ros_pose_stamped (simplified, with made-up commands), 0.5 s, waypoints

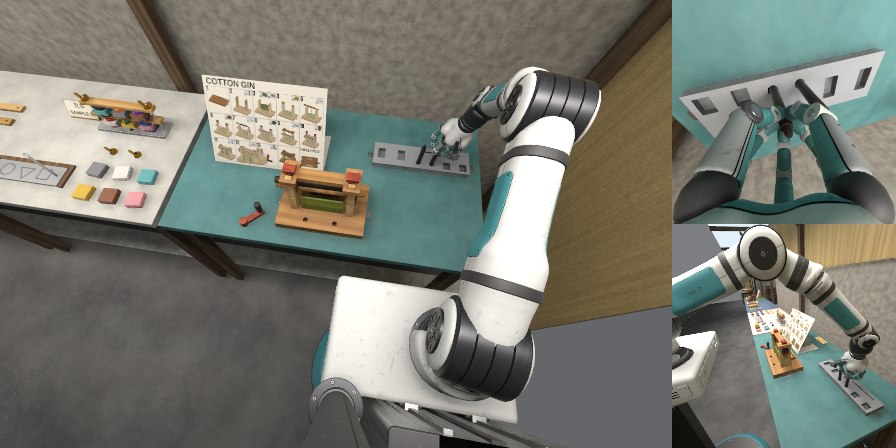R 733 -54 908, 14 24 -96, 87 44 23, 10, tips 0 -12 146, 12 -3 146, 8 11 146, -8 11 146, -12 -3 146. Base. Camera 5 196 1723, 43 7 -90, 16 -99 0
pose: {position: {x: 0.7329, y: -0.0541, z: 0.9077}, orientation: {x: -0.511, y: -0.848, z: -0.138, w: 0.002}}
gripper: {position: 0.0096}
thumb: {thumb_x: 0.0000, thumb_y: -0.0116, thumb_z: 0.1457}
index: {index_x: 0.0116, index_y: -0.0032, index_z: 0.1463}
middle: {middle_x: 0.0075, middle_y: 0.0113, middle_z: 0.1461}
ring: {ring_x: -0.0077, ring_y: 0.0108, ring_z: 0.1462}
little: {little_x: -0.0120, little_y: -0.0035, little_z: 0.1456}
base: {forward: 0.0000, left: 0.0000, turn_left: 0.000}

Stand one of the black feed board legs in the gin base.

pose: {position: {x: 0.7329, y: -0.0541, z: 0.9577}, orientation: {x: -0.511, y: -0.848, z: -0.138, w: 0.001}}
gripper: {position: 0.0305}
thumb: {thumb_x: 0.0000, thumb_y: 0.0163, thumb_z: 0.1237}
index: {index_x: -0.0264, index_y: 0.0088, index_z: 0.1093}
middle: {middle_x: -0.0146, middle_y: -0.0217, middle_z: 0.1110}
ring: {ring_x: 0.0162, ring_y: -0.0222, ring_z: 0.1093}
little: {little_x: 0.0240, little_y: 0.0075, little_z: 0.1116}
base: {forward: 0.0001, left: 0.0005, turn_left: 0.000}
